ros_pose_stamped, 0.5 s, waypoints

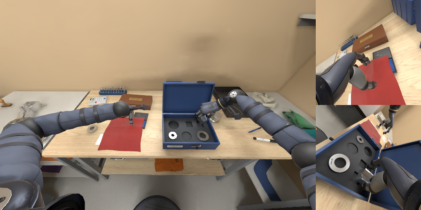R 612 -198 1010, 18 2 -98, -15 99 -1, 34, tips 15 21 124, 24 70 125, 6 70 125, -10 43 56, -22 42 51. L 528 254 1011, 0 -1 -100, -93 -37 0, 62, tips 15 -8 125, 24 -85 125, 6 -85 125, -10 -40 67, -21 -39 60. Base. Head 10 43. Camera 133 15 1540, 71 12 -69, 17 -99 0
right_pose: {position: {x: 0.6120, y: -0.1982, z: 1.0102}, orientation: {x: -0.075, y: 0.993, z: 0.004, w: 0.091}}
right_gripper: {position: 0.0345}
right_thumb: {thumb_x: 0.0149, thumb_y: 0.0207, thumb_z: 0.1244}
right_index: {index_x: 0.0241, index_y: 0.0700, index_z: 0.1254}
right_middle: {middle_x: 0.0065, middle_y: 0.0704, middle_z: 0.1252}
right_ring: {ring_x: -0.0103, ring_y: 0.0429, ring_z: 0.0559}
right_little: {little_x: -0.0220, little_y: 0.0417, little_z: 0.0505}
left_pose: {position: {x: 0.5277, y: 0.2536, z: 1.0106}, orientation: {x: 0.828, y: -0.560, z: 0.004, w: 0.003}}
left_gripper: {position: 0.0617}
left_thumb: {thumb_x: 0.0151, thumb_y: -0.0085, thumb_z: 0.1245}
left_index: {index_x: 0.0236, index_y: -0.0851, index_z: 0.1255}
left_middle: {middle_x: 0.0061, middle_y: -0.0853, middle_z: 0.1250}
left_ring: {ring_x: -0.0101, ring_y: -0.0401, ring_z: 0.0666}
left_little: {little_x: -0.0214, little_y: -0.0392, little_z: 0.0597}
base: {forward: 0.0000, left: 0.0000, turn_left: 0.000}
head: {pan: 0.171, tilt: 0.758}

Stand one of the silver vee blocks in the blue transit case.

right_pose: {position: {x: 0.6117, y: -0.1975, z: 0.9870}, orientation: {x: -0.079, y: 0.992, z: 0.009, w: 0.095}}
right_gripper: {position: 0.0198}
right_thumb: {thumb_x: 0.0168, thumb_y: 0.0429, thumb_z: 0.1186}
right_index: {index_x: 0.0224, index_y: 0.0564, index_z: 0.1216}
right_middle: {middle_x: 0.0059, middle_y: 0.0598, middle_z: 0.1219}
right_ring: {ring_x: -0.0106, ring_y: 0.0424, ring_z: 0.0565}
right_little: {little_x: -0.0215, little_y: 0.0417, little_z: 0.0504}
left_pose: {position: {x: 0.5289, y: 0.3803, z: 1.0114}, orientation: {x: 0.899, y: -0.438, z: 0.001, w: 0.001}}
left_gripper: {position: 0.0623}
left_thumb: {thumb_x: 0.0151, thumb_y: -0.0087, thumb_z: 0.1245}
left_index: {index_x: 0.0236, index_y: -0.0847, index_z: 0.1255}
left_middle: {middle_x: 0.0061, middle_y: -0.0855, middle_z: 0.1250}
left_ring: {ring_x: -0.0099, ring_y: -0.0404, ring_z: 0.0662}
left_little: {little_x: -0.0215, little_y: -0.0392, little_z: 0.0592}
